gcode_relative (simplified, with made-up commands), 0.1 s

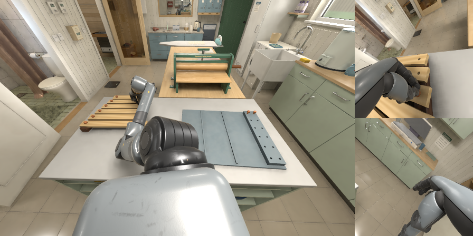R 586 -71 336, 0 0 -100, 100 0 0, 96, tips 17 -13 122, 29 106 123, 6 107 125, -18 107 121. L -124 776 76, 0 0 -100, 59 -80 0, 0, tips 16 -43 123, 24 -52 125, 6 -51 123, -13 -40 62. Base. Head 83 45. Camera 61 78 586, 8 71 -70, 99 -12 0

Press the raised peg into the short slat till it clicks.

T2 G91 G1 X-0.1 Y-0.1 Z-3.2
T2 M100 (thumb) 0.0 -1.0 -0.4
T2 M100 (middle) 0.0 1.5 -0.2
